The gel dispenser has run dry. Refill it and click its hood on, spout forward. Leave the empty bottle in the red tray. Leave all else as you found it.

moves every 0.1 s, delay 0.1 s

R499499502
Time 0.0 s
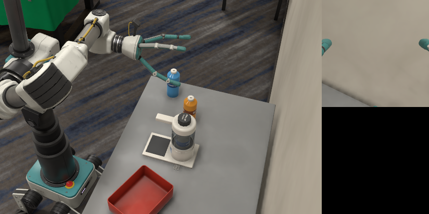C548 R515719498597507478478509403175t500404700i583548700m417548700e422685432

R504501502500499503500t500506500i495497500m505497500
R511503501499497507500t500512500i490494500m510494500
R520507500498495513500t500511500i490494500m510494500
R526510499497493518500t500511500i491495500m509495500
R528513498497492522500t500511500i490495500m510495500
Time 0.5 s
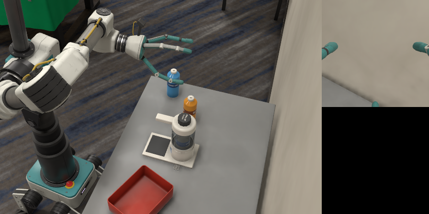C548 R520722497597518482481505402150t500419700i571541700m429541700e422687429

R527515496497491523500t500511500i491495500m509495500
R524517495497491524500t500511500i491495500m509495500
R521518493497491524500t500511500i491494500m509494500
R517519492497491524500t500511500i491494500m509494500
R513520491497491524500t500511500i490494500m510494500
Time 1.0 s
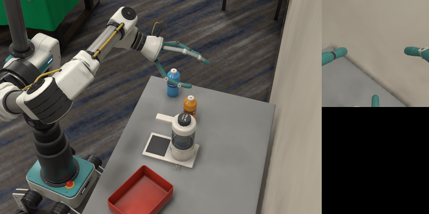C548 R529731495587549491492496400113t500438700i555531700m445531700e423693424

R508521490497491524500t500511500i490495500m510495500
R505521489497490524500t500511500i490495500m510495500
R501521489497490524500t500501500i499500500m501500500
R498521488497491524500t500512498i485491498m515491498
R496521489497491524500t500503500i498498500m502498500
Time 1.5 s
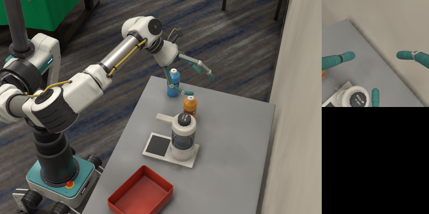C548 R530742490567575499507492401083t500453699i541524699m459524699e427700422

R494521489497491525500t500502500i498499500m502499500
R492522489497491525500
R491522489497491525500
R490523490496491524500
R489524490496491524500
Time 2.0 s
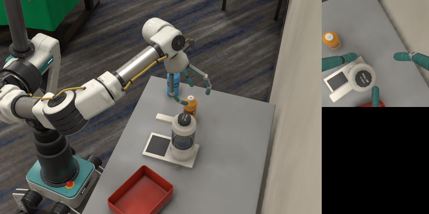C548 R525752485537593502521493403078t500455699i539523699m461523699e434705426

R489527492496491524500
R490529492497492524500
R492533494497492522500t500505500i496497500m504497500
R494537496497494518500
R496538499498495513500t500505500i496497500m504497500
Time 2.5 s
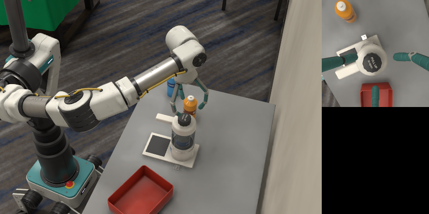C548 R520765482507600501534499406071t500459699i536521699m464521699e442712434

R498537500t500505499i494497499m506497499
R499533501t500515497i481489496m519489496
R499528501t500504500i497498500m503498500
R499520501t500504502i498499502m502499502
Rt500501502i503502502m497502502
